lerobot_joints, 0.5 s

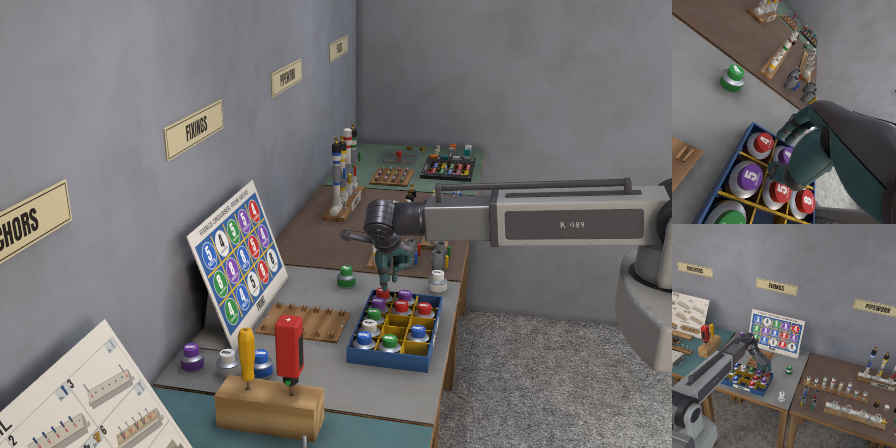R joints 4 83 114 -37 -88 97, 634 -149 890, -1 0 -100, -15 -99 0, 36, tips 15 22 122, 24 73 123, 6 73 123, -8 30 72, -18 31 65. Torso joints 657. Base. Camera 428 1379 1639, 20 -91 -36, -98 -21 -1
{"j1.pos": 3.6, "j2.pos": 83.5, "j3.pos": 114.2, "j4.pos": -36.8, "j5.pos": -88.3, "j6.pos": 97.2, "grip.pos": 39, "thumb_x.pos": 14.6, "thumb_y.pos": 21.8, "thumb_z.pos": 121.7, "index_x.pos": 23.8, "index_y.pos": 72.7, "index_z.pos": 122.7, "middle_x.pos": 6.0, "middle_y.pos": 73.0, "middle_z.pos": 123.1, "ring_x.pos": -8.0, "ring_y.pos": 29.7, "ring_z.pos": 72.1, "little_x.pos": -18.0, "little_y.pos": 30.9, "little_z.pos": 64.6, "t1.pos": 657.3, "forward.pos": 0.0, "left.pos": 0.0, "turn_left.pos": 0.0}

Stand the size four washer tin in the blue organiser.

{"j1.pos": 10.1, "j2.pos": 84.4, "j3.pos": 216.3, "j4.pos": -36.8, "j5.pos": -89.9, "j6.pos": 98.7, "grip.pos": 39, "thumb_x.pos": 14.7, "thumb_y.pos": 21.6, "thumb_z.pos": 121.8, "index_x.pos": 23.7, "index_y.pos": 73.2, "index_z.pos": 122.7, "middle_x.pos": 6.0, "middle_y.pos": 73.1, "middle_z.pos": 123.1, "ring_x.pos": -9.2, "ring_y.pos": 31.5, "ring_z.pos": 77.8, "little_x.pos": -17.2, "little_y.pos": 31.7, "little_z.pos": 69.8, "t1.pos": 657.3, "forward.pos": 0.0, "left.pos": -0.1, "turn_left.pos": 0.0}
